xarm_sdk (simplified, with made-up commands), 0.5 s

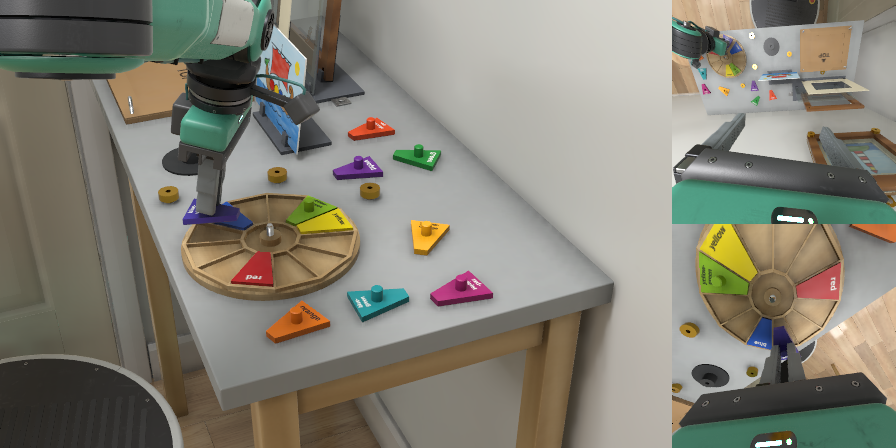R 385 -205 860, -18 5 -98, -30 -95 0, 11. L 516 86 1308, 0 0 -100, 0 100 0, 110. Camera 425 -1093 1383, 9 84 -54, 99 -13 -2
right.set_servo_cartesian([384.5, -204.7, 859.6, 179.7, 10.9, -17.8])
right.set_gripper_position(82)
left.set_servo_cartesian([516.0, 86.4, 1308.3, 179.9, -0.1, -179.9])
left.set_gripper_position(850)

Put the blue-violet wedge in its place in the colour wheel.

right.set_servo_cartesian([386.3, -204.4, 836.5, 179.8, 10.9, -17.6])
right.set_gripper_position(0)
left.set_servo_cartesian([515.8, 86.6, 1308.3, 179.9, 0.0, -180.0])
